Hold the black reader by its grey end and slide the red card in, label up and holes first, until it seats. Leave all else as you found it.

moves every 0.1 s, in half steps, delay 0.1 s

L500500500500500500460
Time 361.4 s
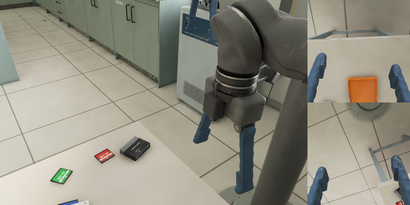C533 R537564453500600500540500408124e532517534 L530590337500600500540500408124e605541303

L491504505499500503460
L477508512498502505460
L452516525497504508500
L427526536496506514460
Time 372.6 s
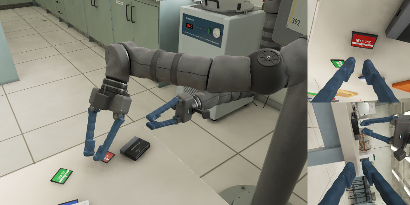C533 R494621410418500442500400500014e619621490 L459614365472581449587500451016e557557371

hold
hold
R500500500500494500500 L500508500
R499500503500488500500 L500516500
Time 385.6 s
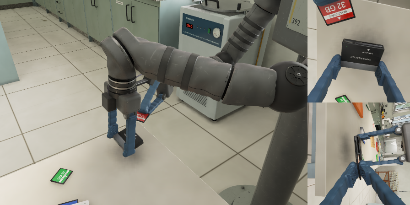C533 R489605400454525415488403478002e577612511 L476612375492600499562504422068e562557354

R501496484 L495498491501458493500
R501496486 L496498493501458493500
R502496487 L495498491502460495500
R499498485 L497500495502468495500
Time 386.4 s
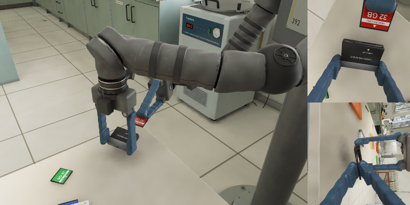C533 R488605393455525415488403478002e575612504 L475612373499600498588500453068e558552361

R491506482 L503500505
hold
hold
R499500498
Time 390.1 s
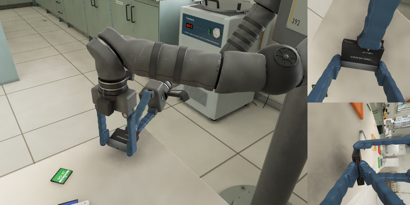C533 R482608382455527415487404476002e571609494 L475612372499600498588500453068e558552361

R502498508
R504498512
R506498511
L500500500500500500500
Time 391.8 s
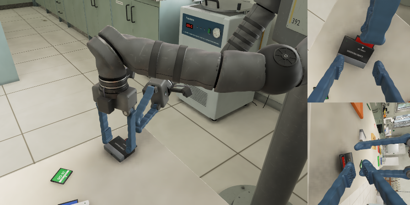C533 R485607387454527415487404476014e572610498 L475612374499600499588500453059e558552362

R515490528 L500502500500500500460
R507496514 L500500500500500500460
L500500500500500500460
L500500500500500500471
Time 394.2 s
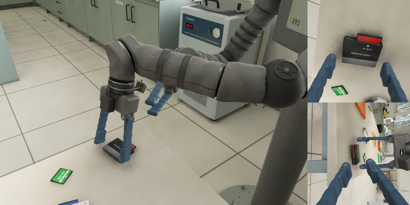C533 R495606407454527415487404476030e582614518 L469618374481596480573500432090e560559360

L500512500
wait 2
L500500500500500500460
L500500500500500500460
L500500500500500500460
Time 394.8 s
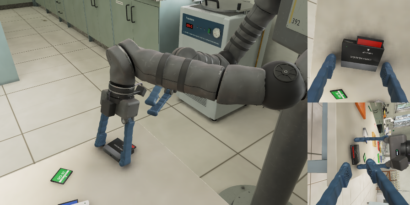C533 R495606407454527415487404476030e582614518 L469620374481596480573500432090e561559360

hold
L500500500500500500460
L500500500500500500490
L500500500500500500490
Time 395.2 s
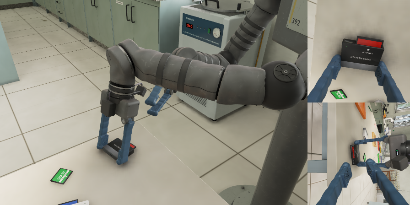C533 R495606407454527415487404476030e582614518 L469620374481596480573500432068e561559360

L500500500500500500490
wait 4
L501492502500504500500
L501486502500510500500
L505480504500518500500
L506480506500528500500
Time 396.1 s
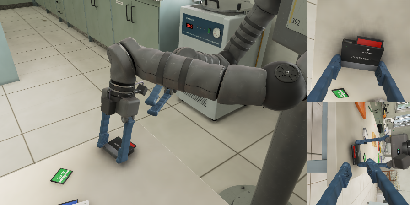C533 R495606407454527415487404476030e582614518 L470618374480596481570500428068e561559358

L509486509500536500500
L511494508500540500500
L512498510500542500500
L512500510499542498500
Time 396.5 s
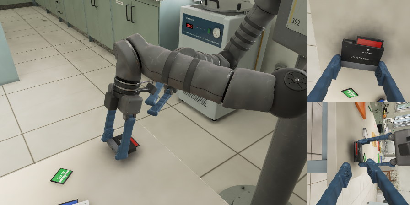C533 R495606407454527415487404476030e582614518 L472616376476596486551500414068e564561353

L510500511499542498500
L510500511502542499500
L510500511502544499500
L511500508500544500500
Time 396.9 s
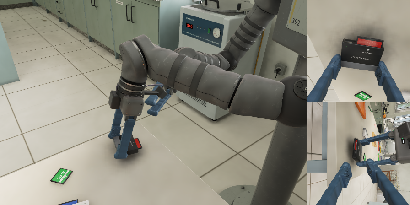C533 R495606407454527415487404476030e582614518 L473616377474596492530500405068e566563350

L510500511500544500500
L512500510500542500500
L512500510502542499500
L512500510502542499500
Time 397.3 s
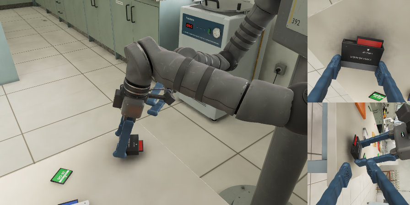C533 R495606407454527415487404476030e582614518 L475616379473596500500500400068e569565345

L512500510500544500500
L512500510500544500500
L512498510500544500500
L511500512500542500500
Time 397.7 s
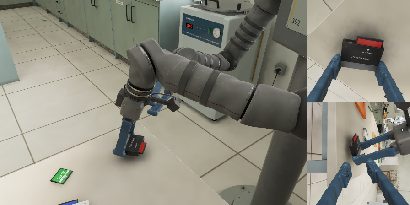C533 R495606407454527415487404476030e582614518 L477616381473596507476500403068e570565343

L512504510500542500500
L512508510500540500500
L510514506500534500500
L507518505500526500500
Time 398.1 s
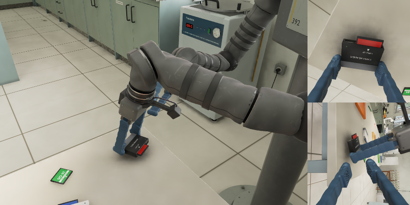C533 R495606407454527415487404476030e582614518 L480617383476596514450500414068e572567342

L504518503
L501512502500506500500
hold
hold
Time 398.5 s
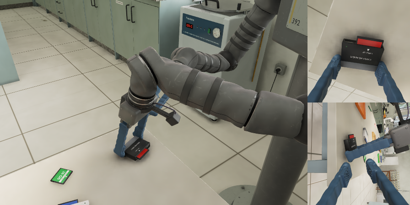C533 R495606407454527415487404476030e582614518 L480620383477596516444500417068e572568342

hold
L500500500500502500522
hold
L500500500500500500500
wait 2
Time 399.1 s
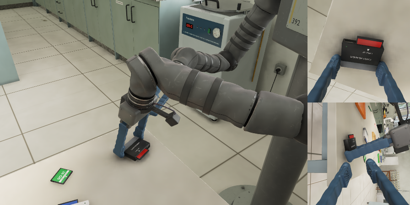C533 R495606407454527415487404476030e582614518 L480620383477596516443500418082e572568343

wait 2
L500494500
L500484500
L500462500
L500442500
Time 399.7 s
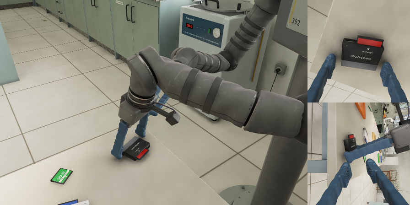C533 R495606407454527415487404476030e582614518 L480618383477596516444500417091e572567342

L500424500
L500420500
L500430500
L500448500
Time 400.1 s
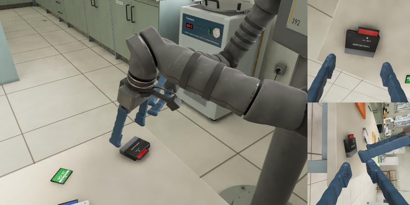C533 R495606407454527415487404476030e582614518 L480605383477596516444500417091e570560340

L500470500
hold
hold
hold
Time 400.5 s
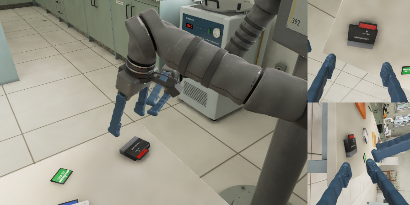C533 R495606407454527415487404476030e582614518 L480600383477596516444500417091e569558340

hold
hold
hold
hold
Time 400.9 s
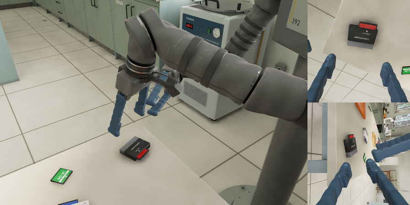C533 R495606407454527415487404476030e582614518 L480600383477596516444500417091e569558340

hold
hold
hold
hold
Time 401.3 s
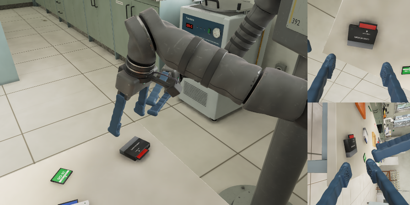C533 R495606407454527415487404476030e582614518 L480600383477596516444500417091e569558340

done
